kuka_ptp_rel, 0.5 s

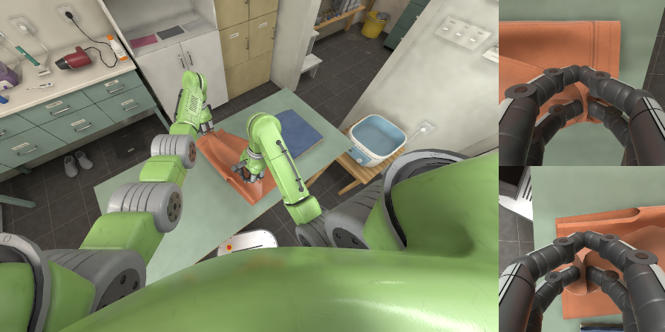R joints -18 -51 93 73 83 -160 66, 346 -62 209, -9 18 -98, 88 47 0, 0, tips 18 -2 147, 18 7 148, -18 9 147, -18 -9 146. L joints -12 53 7 33 136 119 -1, 667 95 140, -4 7 -100, 89 46 0, 0, tips 18 2 147, 18 -7 148, -18 -5 146, -18 12 146. Torso joints 776. Base. Head -12 63. Camera 96 -13 802, 44 -9 -89, -20 -98 0

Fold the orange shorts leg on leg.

R: PTP_REL {A1 11.92, A2 5.55, A3 -5.30, A4 -5.19, A5 6.39, A6 1.22, A7 -10.57}
L: PTP_REL {A1 -0.10, A2 0.92, A3 -1.36, A4 -0.66, A5 0.92, A6 -1.62, A7 1.08}
L: GRIP(0.4)
